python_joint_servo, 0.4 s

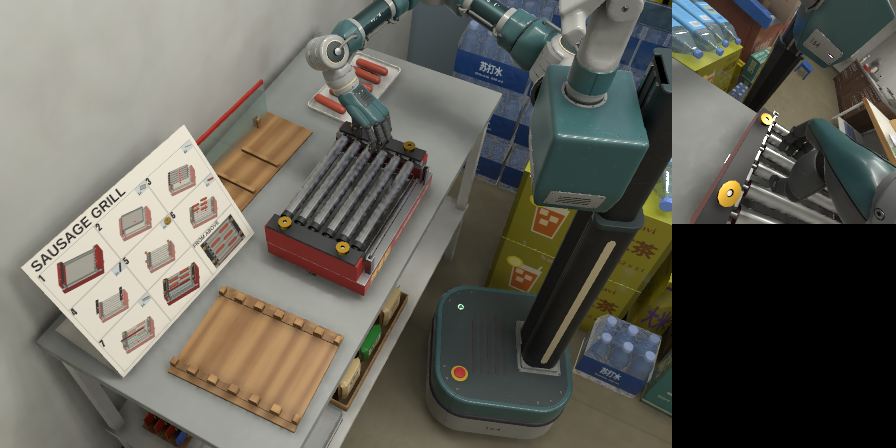R joints 103 40 -107 94 -45 90 74, 440 -99 156, 0 1 -100, -91 41 0, 37, tips 15 21 124, 21 73 126, 4 73 125, -12 73 121, -28 75 109. Torso joints 625. Base. Camera 382 955 1196, 8 -61 -79, -99 -13 1
arm.servo_j([1.793, 0.692, -1.860, 1.646, -0.784, 1.573, 1.292])
arm.gripper.move(0.037)
arm.move_thumb(0.015, 0.021, 0.124)
arm.move_index(0.021, 0.073, 0.126)
arm.move_middle(0.004, 0.073, 0.125)
arm.move_ring(-0.012, 0.073, 0.121)
arm.move_little(-0.028, 0.075, 0.109)
torso.move(0.625)
base.move(0.000, 0.000, 0.000)

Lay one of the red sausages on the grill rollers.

arm.servo_j([1.863, 0.559, -1.988, 1.539, -0.973, 1.871, 0.577])
arm.move_thumb(0.015, 0.020, 0.125)
arm.move_little(-0.028, 0.074, 0.109)
